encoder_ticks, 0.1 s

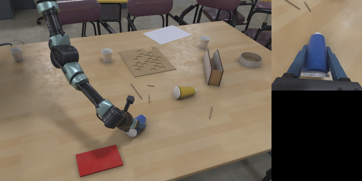R joints 85 34 -32 42 62 -87 69, 342 -332 22, 55 45 -71, 63 -77 0, 49. Torso joints 672. Camera 60 -1050 784, 28 75 -60, 94 -33 3
3016,2438,1685,2527,2753,1062,2833,49,672

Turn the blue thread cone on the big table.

3016,2437,1685,2527,2753,1062,2833,64,672
